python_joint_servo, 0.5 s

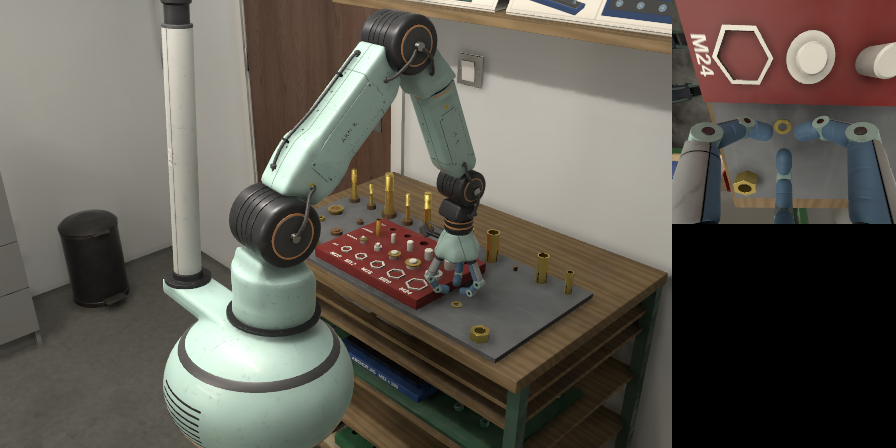R joints 6 34 118 2 22 20, 419 -41 865, 1 1 -100, 88 -47 0, 27, tips 0 -22 133, 19 11 132, -19 11 132. Torso joints 310. Base. Camera -627 -891 1681, 58 69 -44, 76 -65 -3
arm.servo_j([0.096, 0.600, 2.068, 0.039, 0.379, 0.358])
arm.gripper.move(0.027)
arm.move_thumb(0.000, -0.022, 0.133)
arm.move_index(0.019, 0.011, 0.132)
arm.move_middle(-0.019, 0.011, 0.132)
torso.move(0.310)
base.move(0.000, 0.000, 0.000)

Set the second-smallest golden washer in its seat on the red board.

arm.servo_j([0.109, 0.644, 2.067, 0.033, 0.329, 0.376])
arm.move_thumb(0.000, -0.022, 0.132)
arm.move_index(0.019, 0.010, 0.132)
arm.move_middle(-0.018, 0.011, 0.132)
